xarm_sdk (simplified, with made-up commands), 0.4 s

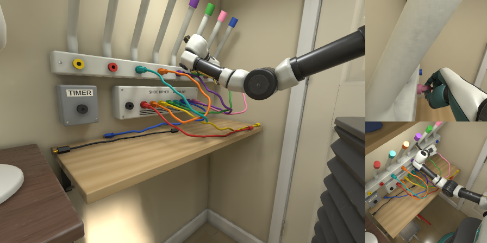R 607 -531 1031, 35 -58 -74, -59 -75 31, 0, tips 9 49 119, 14 73 126, 6 45 63, -10 43 56, -22 42 51. Base. Camera 298 355 979, 43 -88 -20, -89 -45 3
arm.set_servo_cartesian([606.7, -531.2, 1030.8, 157.2, -37.0, -23.8])
arm.set_gripper_position(0)
arm.move_thumb(9.1, 48.9, 118.6)
arm.move_index(14.5, 72.6, 125.5)
arm.move_middle(6.3, 44.9, 63.1)
arm.move_ring(-10.2, 42.8, 55.7)
arm.move_little(-21.8, 41.6, 50.5)
base.move(0.0, 0.0, 0.0)

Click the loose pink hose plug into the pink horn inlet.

arm.set_servo_cartesian([602.3, -539.2, 1033.3, 157.2, -37.2, -23.1])
arm.move_thumb(9.1, 47.9, 118.6)
arm.move_index(13.5, 74.6, 125.5)
arm.move_middle(6.2, 45.1, 63.1)
arm.move_ring(-10.4, 42.9, 55.5)
arm.move_little(-21.4, 41.7, 50.4)
base.move(0.0, 0.1, 0.1)
